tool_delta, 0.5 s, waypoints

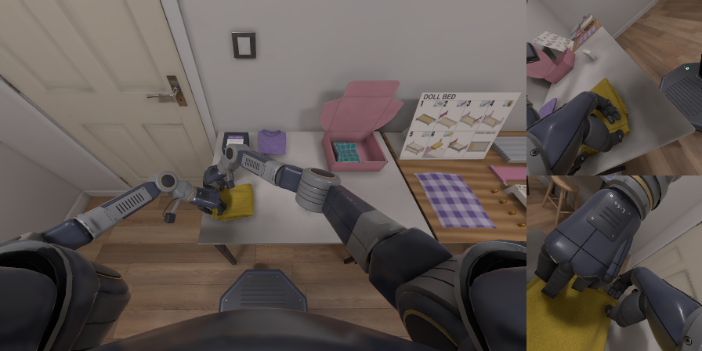R -198 682 386, 0 100 0, -100 0 -5, 17, tips 15 32 124, 24 64 125, 6 64 125, -10 40 66, -22 39 59. L -192 682 281, 0 100 -1, -100 0 -6, 17, tips 15 -31 124, 23 -63 125, 7 -64 125, -10 -40 66, -21 -39 59. Base. Head 0 56. Camera 1486, 0 83 56, 100 0 0

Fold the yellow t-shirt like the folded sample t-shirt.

R500500503500500500504t500497500i500501500m500501500r500500501l500500500 L500500504500500500494t500496500i500502499m500503499r500500497l501500497 B500500500
